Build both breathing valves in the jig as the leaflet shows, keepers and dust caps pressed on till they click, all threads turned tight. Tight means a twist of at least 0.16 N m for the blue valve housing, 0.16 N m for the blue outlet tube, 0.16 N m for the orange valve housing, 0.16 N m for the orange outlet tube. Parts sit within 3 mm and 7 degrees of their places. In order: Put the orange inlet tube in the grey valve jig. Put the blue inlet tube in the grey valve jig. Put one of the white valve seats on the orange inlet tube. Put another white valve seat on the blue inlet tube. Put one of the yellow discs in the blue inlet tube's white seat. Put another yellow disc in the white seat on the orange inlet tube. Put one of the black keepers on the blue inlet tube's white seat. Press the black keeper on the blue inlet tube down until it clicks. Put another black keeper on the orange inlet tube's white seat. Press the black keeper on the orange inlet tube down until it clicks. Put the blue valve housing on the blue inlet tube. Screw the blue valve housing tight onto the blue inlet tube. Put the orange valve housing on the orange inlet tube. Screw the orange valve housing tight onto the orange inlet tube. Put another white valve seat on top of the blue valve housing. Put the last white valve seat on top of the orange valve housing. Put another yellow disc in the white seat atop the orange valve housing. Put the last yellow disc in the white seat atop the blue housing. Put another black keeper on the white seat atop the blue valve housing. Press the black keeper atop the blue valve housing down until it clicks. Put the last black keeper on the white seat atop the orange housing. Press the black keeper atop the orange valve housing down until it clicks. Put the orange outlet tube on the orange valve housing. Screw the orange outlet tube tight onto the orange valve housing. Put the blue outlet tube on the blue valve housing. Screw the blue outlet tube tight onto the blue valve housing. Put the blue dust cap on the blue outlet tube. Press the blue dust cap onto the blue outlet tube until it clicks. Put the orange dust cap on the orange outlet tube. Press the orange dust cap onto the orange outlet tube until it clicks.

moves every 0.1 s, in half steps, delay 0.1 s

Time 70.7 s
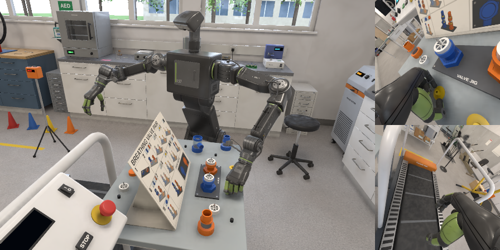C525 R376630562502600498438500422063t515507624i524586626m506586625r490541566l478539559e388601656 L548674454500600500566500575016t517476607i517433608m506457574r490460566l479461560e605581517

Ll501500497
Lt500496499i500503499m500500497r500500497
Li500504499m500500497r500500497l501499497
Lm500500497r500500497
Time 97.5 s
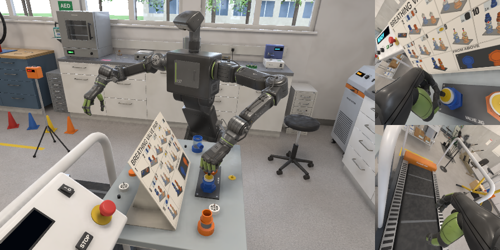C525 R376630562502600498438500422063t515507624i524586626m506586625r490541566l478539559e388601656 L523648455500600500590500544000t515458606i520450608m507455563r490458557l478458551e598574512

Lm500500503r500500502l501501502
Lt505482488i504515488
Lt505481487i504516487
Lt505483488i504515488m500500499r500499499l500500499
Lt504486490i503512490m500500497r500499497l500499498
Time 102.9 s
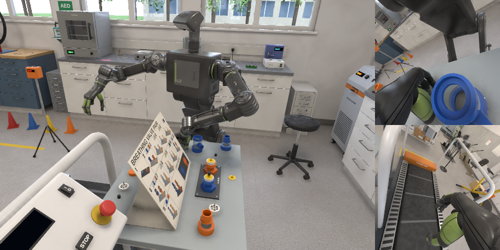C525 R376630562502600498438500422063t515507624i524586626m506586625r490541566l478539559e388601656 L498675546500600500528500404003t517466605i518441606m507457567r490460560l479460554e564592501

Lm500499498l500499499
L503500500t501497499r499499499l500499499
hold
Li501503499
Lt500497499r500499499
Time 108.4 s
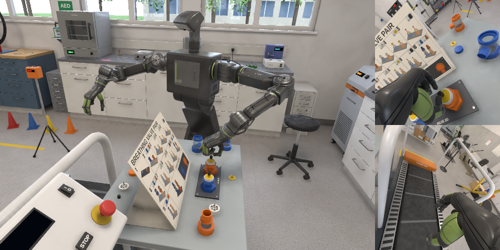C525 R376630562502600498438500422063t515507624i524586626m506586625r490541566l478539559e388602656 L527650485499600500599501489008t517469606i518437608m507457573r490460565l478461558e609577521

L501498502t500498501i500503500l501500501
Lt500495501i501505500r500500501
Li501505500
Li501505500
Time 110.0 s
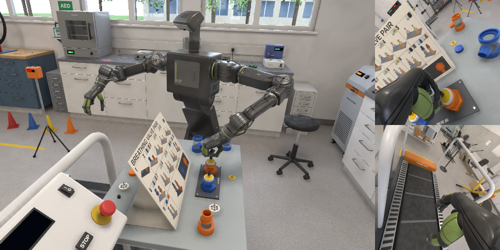C525 R376630562502600498438499422063t515507624i524586626m506586625r490541566l478539559e388602656 L527652485499600499599501490000t517459605i520450607m506457572r490460564l479461558e608577520

L505532503m500500497r500500497l501499497
L507532505t505475480i506523480m500500497r500500497
L507532505t505475481m500500497r500500497
Lm500500497r500500497l500500498
Lm500500497l500500498
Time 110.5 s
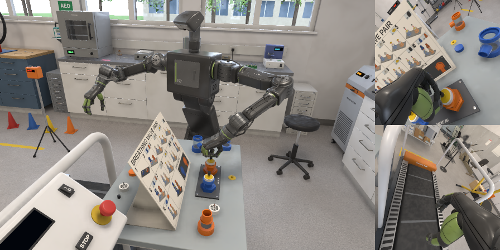C525 R376630563502600497438499422063t515507624i524586626m506586625r490541566l478539559e388602656 L526652485499600499599501490000t517459604i520450606m506456568r490460561l479460555e608578520

Lm500500497r500499497l500500498
L507520505m500500497l500499498e497498497
L507504505m500499498e503490500
L505486503m500499498r500499499
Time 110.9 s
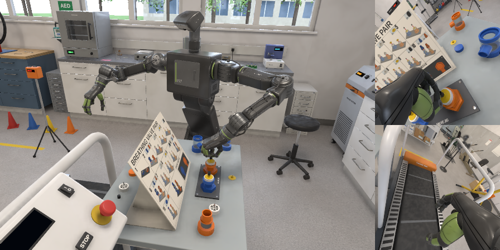C525 R376630562502600498438499422063t515507624i524586626m506586625r490541566l478539559e388602656 L527652485500600499599500490000t517459605i520450606m506456564r490459557l479459552e608576520

L504468502t505475480l500499499
L503456503t505474479r499499499
L501458504t505475480i506523480r499499499
L500472503t505476481i506522481
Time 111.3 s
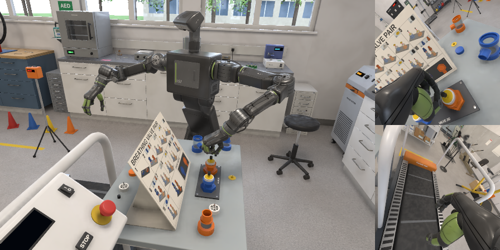C525 R376630562502600498438499422063t515507624i524586626m506586625r490541566l478539559e388602656 L527646485500600500599500490000t517459606i519450607m506455563r490458556l478458551e610575521

Lt504479484i505519484m500500501r500499500
Lt504480486i504518486l500500501
hold
Lt503483488i504515488m500499498r500499498l500499499
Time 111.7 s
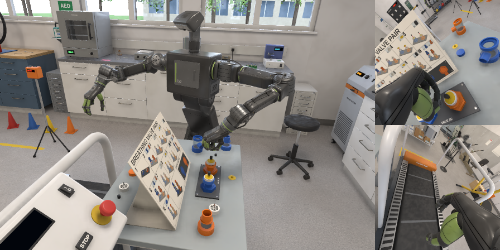C525 R376630562502600498438500422063t515507624i524586626m506586625r490541566l478539559e388602656 L527643485500600500599500490000t517459606i519450607m506455563r490457556l478458551e610575521

Lt502487490i503512491l500499498
Lt502489491i503510492m500499497r500499498
L500496503t502492493i503507494m500499497r500499498l500499498
Lt501496496i501502497r500499498
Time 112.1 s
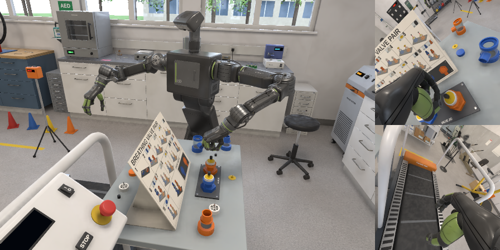C525 R376630562502600498438499422063t515507624i524586626m506586625r490541566l478539559e388602656 L527643485500600500599500490000t517459606i519450607m506454561r490456554l478457550e610575522

L501498502t500501499i500498500
Li501498501m500501503r500500502l501502502
Lt500501500m500502505r500501504l501502504
Lm500502505r500501502l501501502
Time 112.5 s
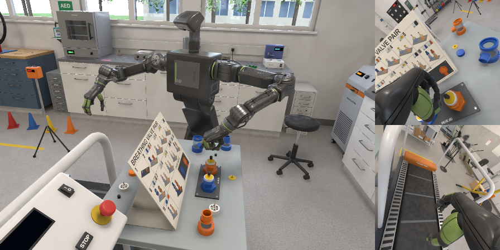C525 R376630562502600498438500422063t515507624i524586626m506586625r490541566l478539559e388602656 L527643485500600500599500490000t517461605i520448607m506454561r490456554l478457549e610575522

Lt501506507i499492509m500501507r500501502l500501501
Lt500522517i498473518m499498531r500501502l500500501
Lt500540519i501455517m499477553r500503504
Lt496543511i504459508m500442553r500501505l501502505
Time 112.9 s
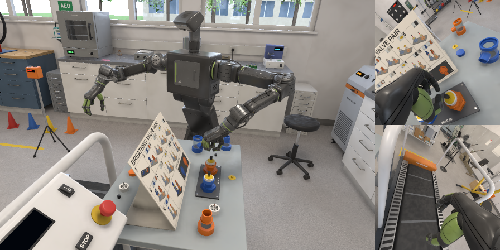C525 R376630562502600498438499422063t515507624i524586626m506586625r490541566l478539559e388602656 L527643485500600500599500490015t518474617i519430622m506458583r490458558l478458552e610575522

Lt499531501i505476499m501447531r500501504l501502506
Lt499515498i503489497m501466508
Lm501483499r500500502l500501504
Lr500500502l500500502
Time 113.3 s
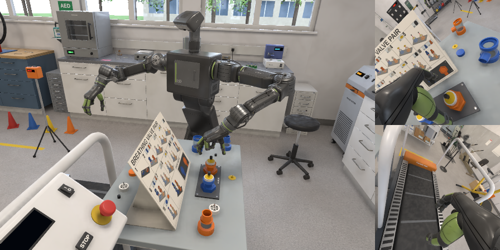C525 R376630562502600498438500422063t515507624i524586626m506586625r490541566l478539559e388602656 L527643485500600500599500490096t516512623i523396625m506402626r490460562l479460558e610575522

L499494508500502500500t499492502i500509501m500510500r500500503
L493486526500512500500t499487501i500512501m500512500
L485480548500522500500t500485501i500514501m500512500
L477486573501532502500t500489500i500509500m500505500
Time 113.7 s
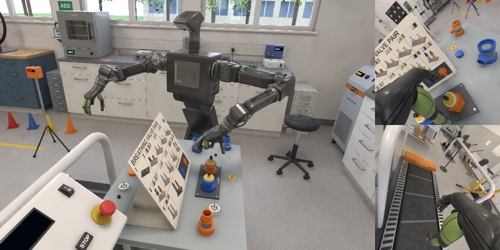C525 R376630562502600498438500422063t515507624i524586626m506586625r490541566l478539559e388602656 L526642489500600500599500483082t515503625i523405625m506407625r490460565l478461559e610575522

L471496588501538502500t500496500i500505500m500504500
L469502595500542500500t500494500m500504500
L469502595500542500500t500499500m500501500
L469502595501542502500
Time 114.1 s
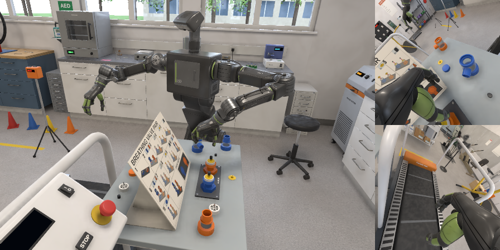C525 R376630562502600498438499422063t515507624i524586626m506586625r490541566l478539559e388602656 L520641508500600499590500456068t515494624i523411625m506412625r490460566l478461559e607575519

L471502594501542502500e468496470
L474502591500542500500e458496467
L475502583500538500500e457498466
L482502564501528502500e463500474
